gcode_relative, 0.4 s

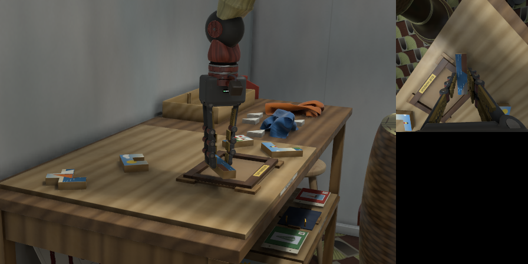R 518 -68 885, 0 1 -100, 73 68 0, 28. Base. Camera 107 974 1226, 39 -88 -25, -91 -41 2

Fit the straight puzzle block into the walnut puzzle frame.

G91 G1 X-27.5 Y-87.6 Z-12.6 A-0.1 B-0.1 C-31.8 S15.0
